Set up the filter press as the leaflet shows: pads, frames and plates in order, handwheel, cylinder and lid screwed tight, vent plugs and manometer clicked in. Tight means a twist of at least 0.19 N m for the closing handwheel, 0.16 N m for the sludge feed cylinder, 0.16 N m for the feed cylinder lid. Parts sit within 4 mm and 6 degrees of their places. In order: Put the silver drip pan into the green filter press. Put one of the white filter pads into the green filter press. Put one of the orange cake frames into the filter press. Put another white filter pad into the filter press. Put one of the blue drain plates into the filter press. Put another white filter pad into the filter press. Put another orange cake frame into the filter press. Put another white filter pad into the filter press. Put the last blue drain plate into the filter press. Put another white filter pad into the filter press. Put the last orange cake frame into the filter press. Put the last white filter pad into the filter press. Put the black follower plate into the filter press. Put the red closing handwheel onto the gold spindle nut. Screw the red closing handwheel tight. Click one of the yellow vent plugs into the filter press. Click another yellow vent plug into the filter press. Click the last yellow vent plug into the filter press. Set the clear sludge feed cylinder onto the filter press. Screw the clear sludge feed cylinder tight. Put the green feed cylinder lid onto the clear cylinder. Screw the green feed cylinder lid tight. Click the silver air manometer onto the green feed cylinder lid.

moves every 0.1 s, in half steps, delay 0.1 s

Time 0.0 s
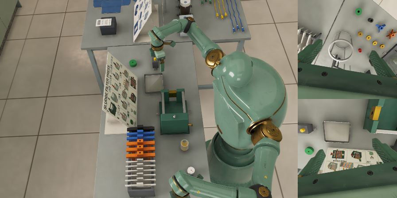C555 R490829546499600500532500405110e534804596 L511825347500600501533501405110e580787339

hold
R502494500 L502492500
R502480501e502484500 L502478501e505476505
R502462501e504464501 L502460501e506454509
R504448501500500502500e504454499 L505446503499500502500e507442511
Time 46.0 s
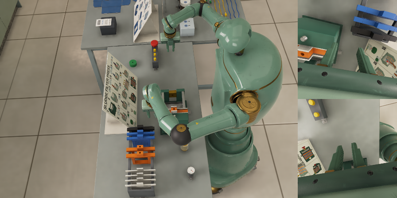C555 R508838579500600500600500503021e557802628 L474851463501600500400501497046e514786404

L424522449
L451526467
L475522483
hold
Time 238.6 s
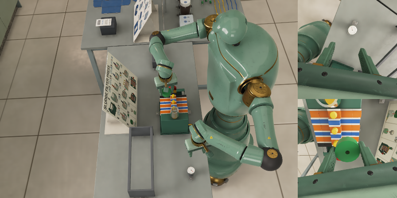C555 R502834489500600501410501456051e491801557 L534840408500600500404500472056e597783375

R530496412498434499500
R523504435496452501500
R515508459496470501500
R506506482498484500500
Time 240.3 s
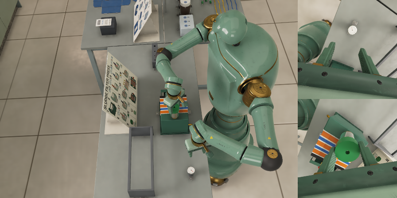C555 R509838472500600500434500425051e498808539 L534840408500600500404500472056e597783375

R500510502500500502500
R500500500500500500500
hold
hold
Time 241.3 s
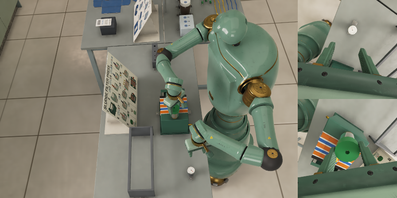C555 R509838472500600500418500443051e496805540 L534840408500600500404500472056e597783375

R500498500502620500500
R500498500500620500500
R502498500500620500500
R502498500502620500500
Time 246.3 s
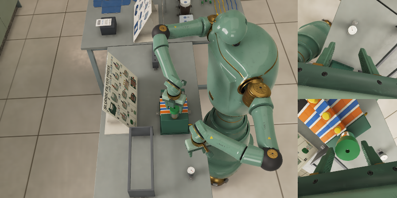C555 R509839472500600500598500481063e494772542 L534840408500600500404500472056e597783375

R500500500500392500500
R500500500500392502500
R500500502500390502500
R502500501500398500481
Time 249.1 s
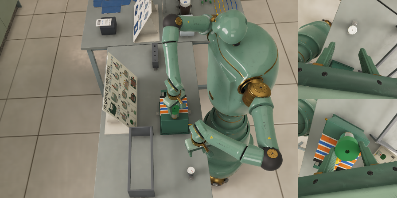C555 R509840473500600500424500435051e510746533 L534840408500600500404500472056e597783375

R500500500
hold
hold
hold
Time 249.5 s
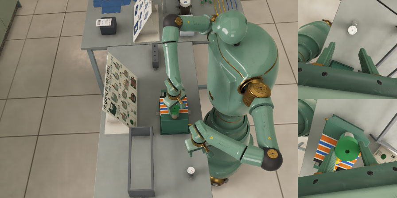C555 R509840473500600500424500435051e509746534 L534840408500600500404500472056e597783375

R501498498500452500512
R501498496500404500500
R500500498500386500500
R500500500500386500500
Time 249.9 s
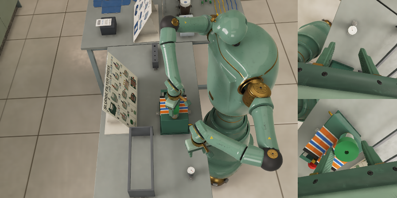C555 R509839472500600500470500404063e504752536 L534840408500600500404500472056e597783375

R500500502500386500500
R500500502500386500500
R500500502500386500500
R500500502500386500500
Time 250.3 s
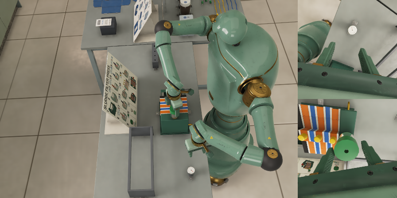C555 R509839472500600500561500421063e498762540 L534840408500600500404500472056e597783375

R502500500500384500500
R502500500498386500500
R500500502498386500500
R500500502500386500500
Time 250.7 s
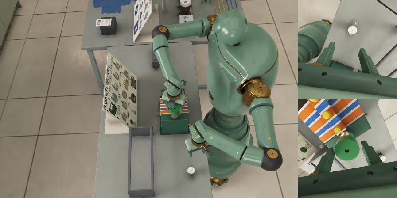C555 R509839472500600499599500484063e494772542 L534840408500600500404500472056e597783375

R500500502500384502500
R502502500500384500500
R502502500500386500500
R500500502500394500480
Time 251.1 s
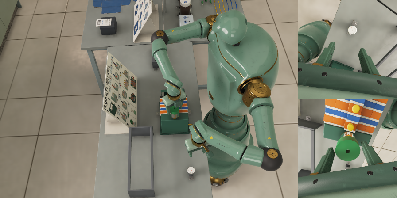C555 R509839472500600500570500572058e493782543 L534840408500600500404500472056e597783375

R500500502500434500500
R498500500499476502500
hold
R498500499500508500500
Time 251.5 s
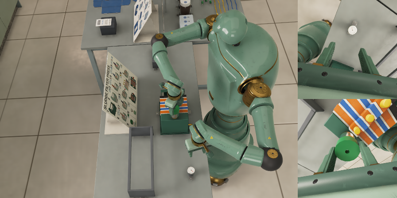C555 R510839472500600500553500585051e493785543 L534840408500600500404500472056e597783375

R498500499500548500500
R498500499500592502500
R498500499500614502500
R498498500500618500500
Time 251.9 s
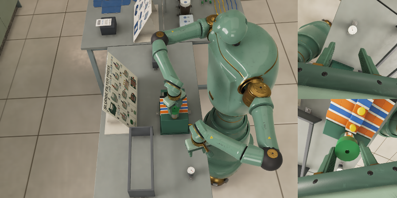C555 R509840472500600500594500535051e493778542 L534840408500600500404500472056e597783375

R498498500500618500500
R500498500500618502500
R500498498500618500500
R500498498500618500500
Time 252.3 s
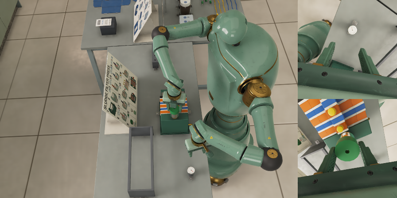C555 R509840473500600500587500451051e495768541 L534840408500600500404500472056e597783375

R500498498502618500500
R500498498500618500500
R501498498500616502500
R501498498500616502500
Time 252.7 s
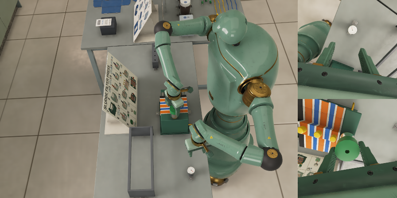C555 R509840473500600500529500404051e500759539 L534840408500600500404500472056e597783375

R501498498500616500500
R501496498500614500500
R501496496502616500500
R501496496502608500500
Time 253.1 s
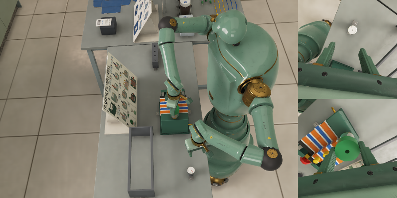C555 R509840473500600500440500420052e506750535 L534840409500600500404500472056e597783375

R501496496500570500500
hold
R501498496498508500490
hold
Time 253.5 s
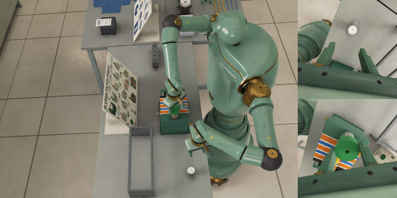C555 R509840473500600501425500434051e509747533 L534840408500600500404500472056e597783375

hold
hold
R502500500500500500500
hold
hold
hold
R500500500
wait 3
R500500500500500500513
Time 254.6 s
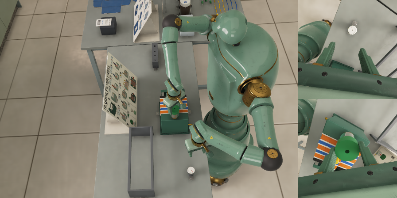C555 R509840473500600501425500434051e509747533 L534840408500600500404500472056e597783375

hold
hold
R502498501
R502492501 L500504500500500500506
R501472498498504500500 L498524499500498500500
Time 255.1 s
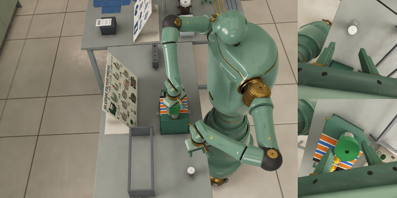C555 R509840473500600501425501434064e509746534 L534840408500600500404500472056e597784375

R500452498498502500500 L495552497500496500500
R498442509500494500500 L492586494500494500500
R494440524500482500500 L491610490500494500500
R488452550500460500500 L489622488500492502500
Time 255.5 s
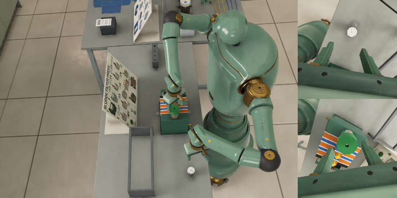C555 R509830474500600500427500432064e510741539 L532854407501600500405501469062e594788375

R482470577502442500500 L489616488500492502500
R478488594502430500500 L492590494500494502500
R477502600502424500500 L495558495
R479512602502422500500 L498526499
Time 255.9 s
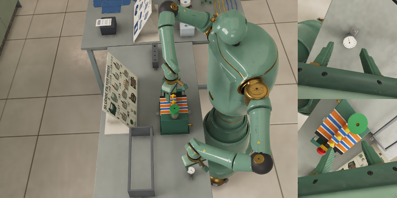C555 R504824493500600500470500405064e502742560 L530877404501600501407501464062e590795376

R477516602502420500500
R477518602502422500500
R477520602502422500500
R477520602502422500500
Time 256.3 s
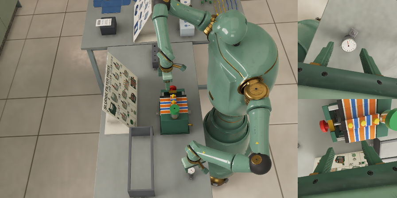C555 R500827512500600499520499402064e497752583 L530878404500600501407501464062e590795376

R478520604502420500500
R478520604502422500500
R478520604502422500500
R479518602502422500500
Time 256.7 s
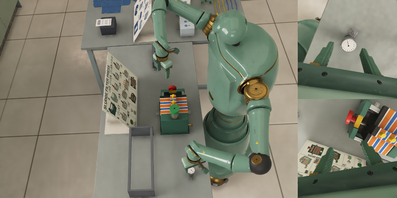C555 R494832536500600499576499435064e501764607 L530878404500600501407500464062e590795376

R479518602502420500500
R478520604502420501500
R480520604502422501500
R481518599502426500500
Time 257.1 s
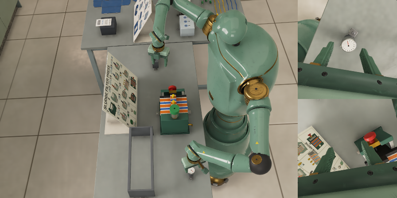C555 R490836557500600499599500488064e513776626 L530878404500600501407500464062e590795376

R482516589502434500500
R487512565502450500500
R491508541502468500500
R495504522502484500500
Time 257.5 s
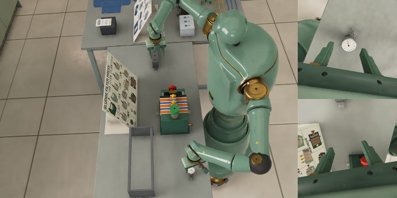C555 R487838571500600499597500525064e523781634 L530878405500600500407500464062e590795376

hold
hold
L500504500
L495518503498498500500e488500501
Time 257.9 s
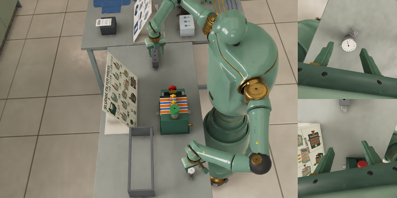C555 R486838572500600500596500528064e523781634 L530878404500600500407500464062e590795376

L491534504
L493540504
L499540502
L500528500
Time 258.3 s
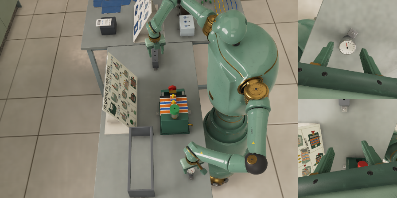C555 R486838572500600500596500527064e523781634 L529885405501600500407500464062e585798377

L500516500500500502460
L500506500500500502460
L502500500500500500460
hold
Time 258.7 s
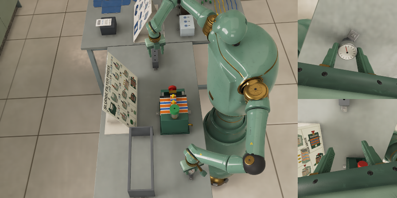C555 R486838572500600500596500527064e523781634 L529888405500600500407500463041e585799377

hold
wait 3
L500478500
L500452502
L499418506
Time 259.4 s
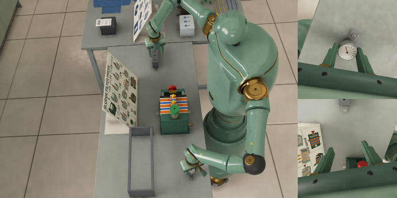C555 R486838572500600500596500527064e523781634 L529885405500600500407500464041e587797377

L497394515
L493382531
L487382546
L481390564500500498500e456454506
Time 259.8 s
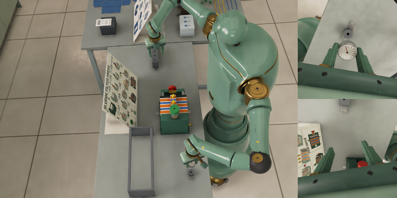C555 R486838572500600500596500527064e523781634 L527860411499600500407499463041e588790376

L478398577e439452513
L474408589
L474418597
L472426606
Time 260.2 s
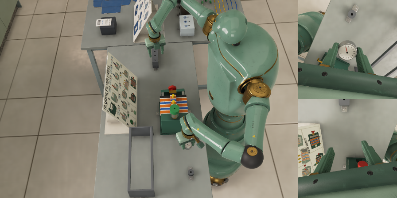C555 R486838572500600500596500527064e523781634 L521840429500600499407500463041e573779380

L469436610
L467448617
L468462621
L469476617
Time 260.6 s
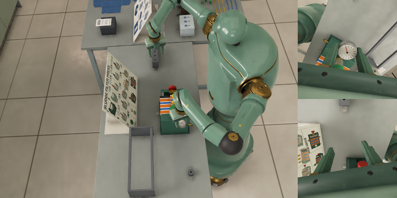C555 R486838572500600500596500527064e523781634 L515829450500600499407500463041e552769394

L470488606
L478502579
L487512548
L495510522
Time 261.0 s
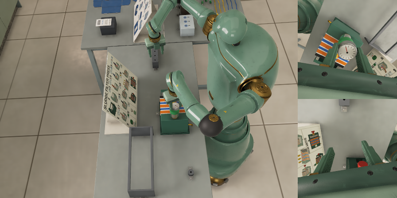C555 R486838572500600500596500527064e523781634 L509829471500600499407500463041e540766407

L499504506
hold
hold
hold
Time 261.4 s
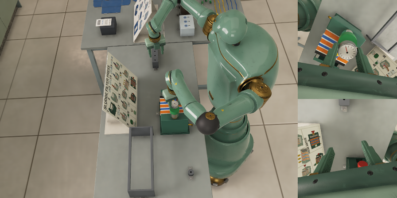C555 R486838572500600500596500527064e523781634 L509829472500600500407500463041e540767407

L500504498
L500508498
L500510500
L500510500
L502510500
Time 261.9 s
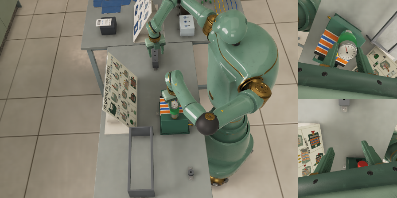C555 R486838572500600500596500527064e523781634 L509831471500600500407500463041e539768407

L500510500
L500510500
L500510500
L500510500
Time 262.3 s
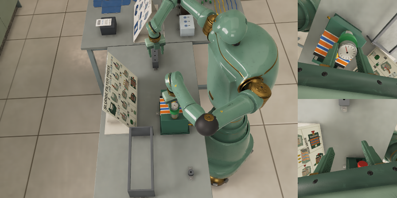C555 R486838572500600500596500527064e523781634 L509833471500600500407500463041e539769407

L500512500
L500500500
hold
hold
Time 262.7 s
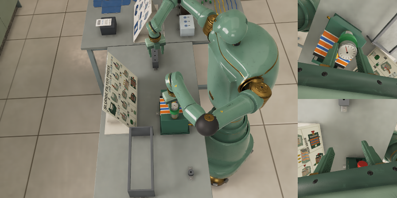C555 R486838572500600500596500527064e523781634 L509833471500600500407500463041e539769407

hold
L500500500
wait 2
L500504500
L500508500
L500514500
L500518500
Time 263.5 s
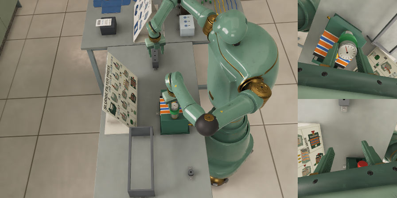C555 R487838572500600500596500527064e523781634 L509833471500600500407500463041e539770407

L500518500
hold
L500510500
L500498500
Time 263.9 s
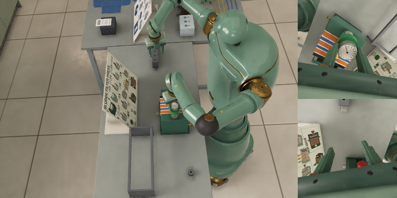C555 R487838572500600500596500527064e523781634 L509834471500600500407500463041e539770407

L500494500
hold
hold
hold
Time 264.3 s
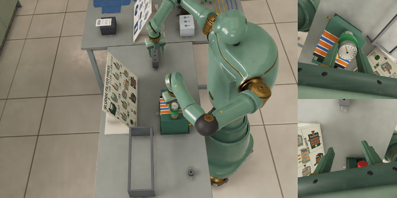C555 R486838572500600500596500527064e523781634 L509834471500600500407500463041e539769407

L500498500
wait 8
L500500500500500500518
hold
hold
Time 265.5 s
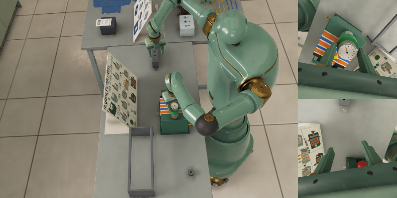C555 R486838572500600500596500527064e523781634 L509834471500600500407500463059e539770407

hold
L502492500
L502472500
L503454495
L506448484
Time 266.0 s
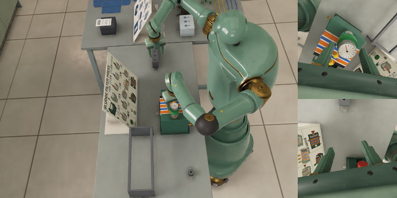C555 R486838572500600500596500527064e523781634 L509828471500600500407500463059e540766407

L516450463
L530456435
L538462412
L541468406
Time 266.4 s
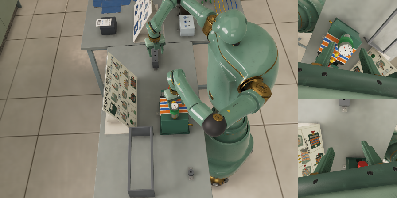C555 R486838572500600499596500527064e523781634 L513820461500600500407500463059e551761397

L537472415
L528480436
L517488461
L508496484
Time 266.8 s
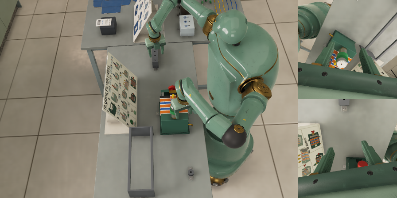C555 R486838572500600500596500527064e523781634 L520814445500600501407500463059e564762388

L503498495
hold
hold
hold
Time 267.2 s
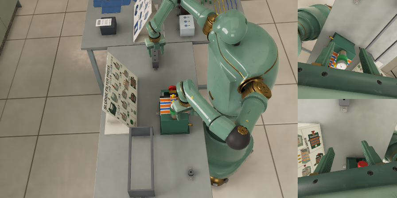C555 R486838572500600500596500527064e523781634 L521814444500600500407500464059e565762388

hold
hold
hold
hold
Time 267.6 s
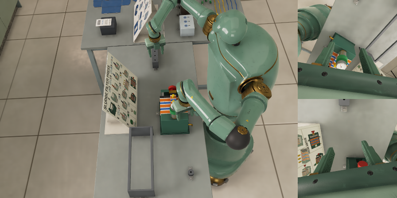C555 R486838572500600500596500527064e523781634 L521814444500600500407500464059e565762388

hold
hold
hold
hold
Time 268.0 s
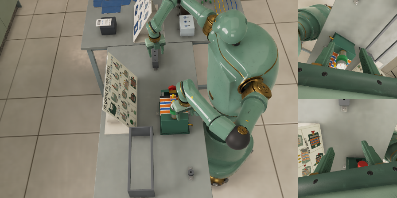C555 R486838572500600500596500527064e523781634 L521814444500600500407500464059e565762388

done
